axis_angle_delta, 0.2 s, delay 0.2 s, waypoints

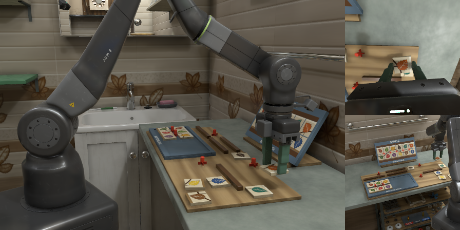R 478 -349 922, 0 0 -100, -35 -94 0, 50. Base. Camera -188 -773 1215, 62 76 -22, 77 -63 -1

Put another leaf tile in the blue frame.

position: 1.3 10.8 0.6; rotation: -0.01 -0.01 1.00 28.7; gripper: 4.9
base: 0.0 0.0 0.0
